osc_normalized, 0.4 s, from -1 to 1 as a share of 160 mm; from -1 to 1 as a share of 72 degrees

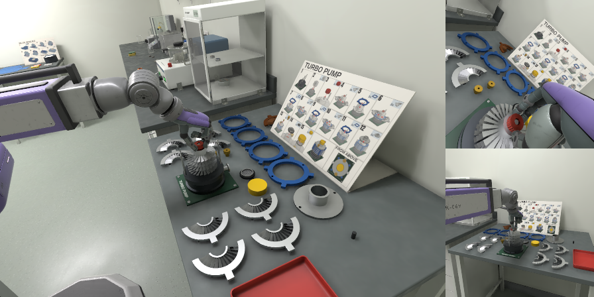R 639 -194 149, -1 1 -100, 100 -7 -1, 17, tips 8 33 121, 24 66 123, 6 64 123, -8 29 68, -17 30 58. Base. Camera 401 -760 516, 41 74 -54, 83 -54 -11

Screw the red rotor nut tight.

[0.000, -0.002, -0.002, 0.000, 0.000, -0.629, 0.91, 0.006, -0.051, 0.021, 0.001, 0.010, 0.001, 0.001, 0.028, 0.009, 0.001, 0.001, -0.019, -0.004, 0.006, -0.008, 0.000, 0.000, 0.000]
